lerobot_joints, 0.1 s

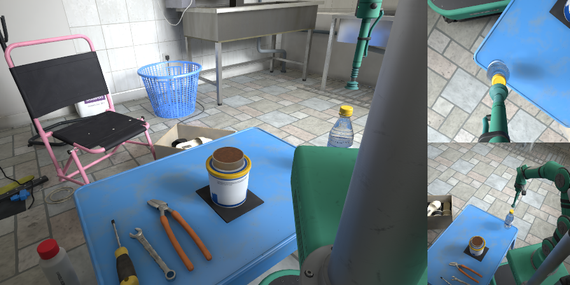R joints -4 1 30 101 -15 56 -11, 508 29 670, 0 0 -100, 0 100 0, 40. Torso joints 306. Camera -199 245 889, 86 18 -49, 18 -98 -4
{"j1.pos": -3.6, "j2.pos": 1.4, "j3.pos": 29.6, "j4.pos": 101.4, "j5.pos": -14.6, "j6.pos": 55.7, "j7.pos": -11.3, "grip.pos": 100, "t1.pos": 306.3}

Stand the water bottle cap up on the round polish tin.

{"j1.pos": -3.7, "j2.pos": 2.5, "j3.pos": 31.0, "j4.pos": 101.3, "j5.pos": -13.8, "j6.pos": 53.0, "j7.pos": -10.5, "grip.pos": 100, "t1.pos": 306.2}
